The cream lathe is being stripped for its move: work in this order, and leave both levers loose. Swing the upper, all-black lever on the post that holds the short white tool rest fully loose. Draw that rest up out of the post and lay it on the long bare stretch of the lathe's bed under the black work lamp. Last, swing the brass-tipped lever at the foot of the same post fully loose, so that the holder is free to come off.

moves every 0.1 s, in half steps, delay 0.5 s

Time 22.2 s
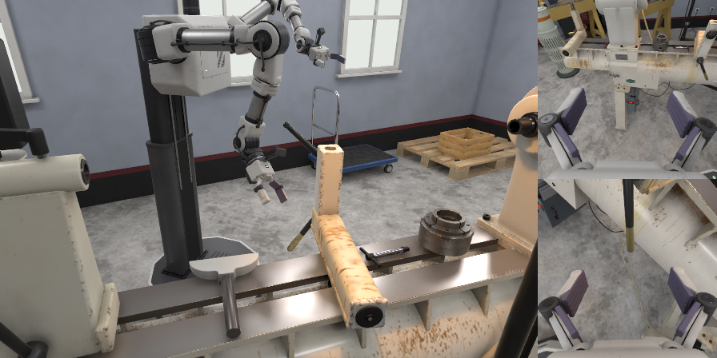C525 R503624476543566439449462423096e497512501 L565540617547526416412511454096e511473714

hold
hold
hold
hold
hold
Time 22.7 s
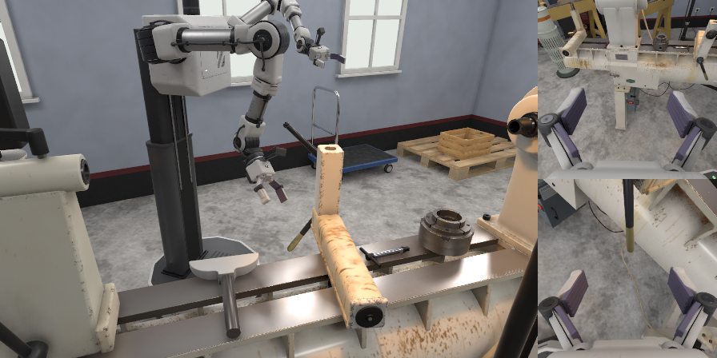C525 R503624476543566438449462423096e497512502 L565540617547526416412511454096e511473714

hold
hold
hold
hold
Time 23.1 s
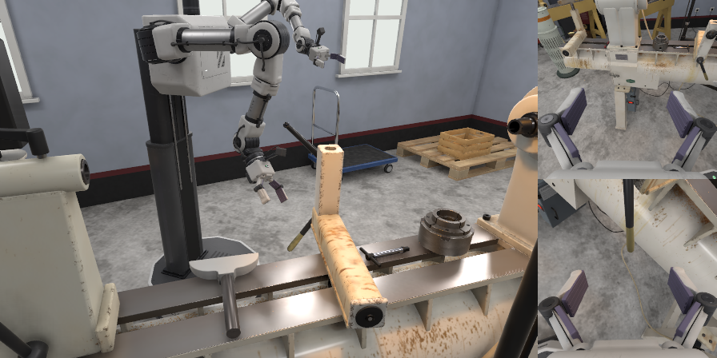C525 R503624476543566438449462423096e497512502 L565540617547526416412511454096e511473714

hold
hold
hold
hold
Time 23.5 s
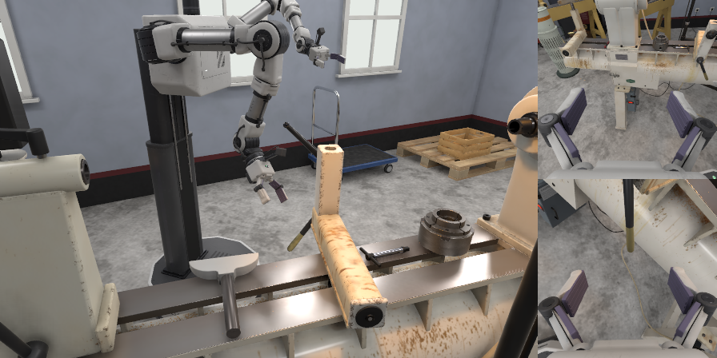C525 R503624476543566438449462423096e497512502 L565540617547526416412511454096e511473714

done
